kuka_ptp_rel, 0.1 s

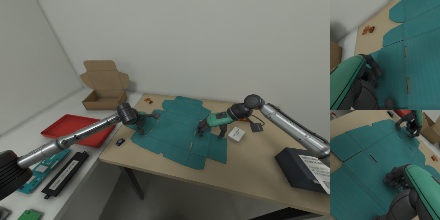R joints 58 45 -46 92 91 -77 -54, 524 -156 21, 0 1 -100, 9 100 1, 69, tips 12 5 124, 21 89 125, 4 89 125, -12 90 122, -28 92 108. L joints 57 50 -57 112 31 -77 61, 554 184 4, 2 0 -100, -99 -12 -2, 31, tips 16 -15 107, 16 -77 107, 6 -44 74, -10 -41 66, -22 -39 60. Torso joints 193. Base. Head 7 28. Camera 173 11 450, 77 11 -63, 12 -99 -2

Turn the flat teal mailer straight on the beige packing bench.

R: PTP_REL {A1 -2.78, A2 3.05, A3 1.26, A4 5.99, A5 -0.38, A6 2.93, A7 5.05}
R: GRIP(69.6)
R: SET_thumb({thumb_x 2.8, thumb_y -1.3, thumb_z 0.5})
L: PTP_REL {A1 2.18, A2 -1.31, A3 0.40, A4 -4.75, A5 3.55, A6 1.71, A7 -6.28}
L: GRIP(29.8)
L: SET_thumb({thumb_x -0.2, thumb_y -1.2, thumb_z -0.6})
